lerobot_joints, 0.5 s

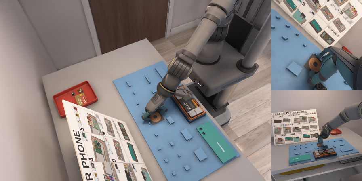R joints -58 18 -32 111 -10 19 42, 487 218 828, -1 12 -99, 100 -1 -2, 30, tips 13 10 92, 13 68 92, 6 37 55. Torso joints 410. Base. Camera 684 509 1490, -23 -54 -81, -89 45 -4
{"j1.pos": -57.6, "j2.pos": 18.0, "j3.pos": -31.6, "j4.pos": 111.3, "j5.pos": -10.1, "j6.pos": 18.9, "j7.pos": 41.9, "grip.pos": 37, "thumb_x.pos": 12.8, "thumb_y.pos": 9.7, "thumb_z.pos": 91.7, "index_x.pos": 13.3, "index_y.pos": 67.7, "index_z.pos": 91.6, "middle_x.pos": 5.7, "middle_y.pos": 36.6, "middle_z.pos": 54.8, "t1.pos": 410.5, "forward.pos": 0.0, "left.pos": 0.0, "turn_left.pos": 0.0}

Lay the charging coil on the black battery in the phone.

{"j1.pos": -58.1, "j2.pos": 14.9, "j3.pos": -31.9, "j4.pos": 109.5, "j5.pos": -11.0, "j6.pos": 23.4, "j7.pos": 41.3, "grip.pos": 18, "thumb_x.pos": 12.7, "thumb_y.pos": 12.5, "thumb_z.pos": 91.3, "index_x.pos": 13.3, "index_y.pos": 63.8, "index_z.pos": 90.8, "middle_x.pos": 5.7, "middle_y.pos": 36.6, "middle_z.pos": 54.7, "t1.pos": 410.5, "forward.pos": 0.1, "left.pos": -0.1, "turn_left.pos": 0.0}
